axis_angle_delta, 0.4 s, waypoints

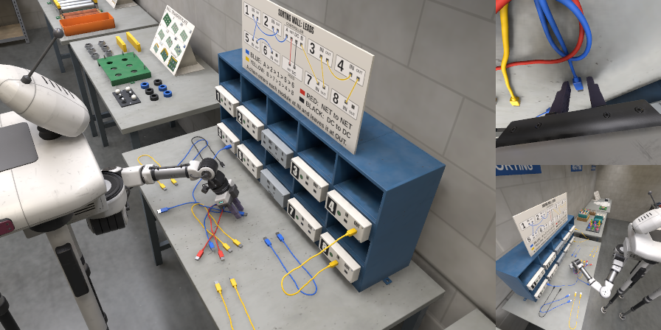R 712 67 15, 37 -33 -86, 67 75 0, 32. Base. Camera 153 -964 1173, 39 68 -62, 87 -50 0

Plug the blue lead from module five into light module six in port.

position: 0.0 0.0 -0.2; rotation: 0.45 0.89 0.00 0.5; gripper: 0.3
base: 0.0 0.0 0.0
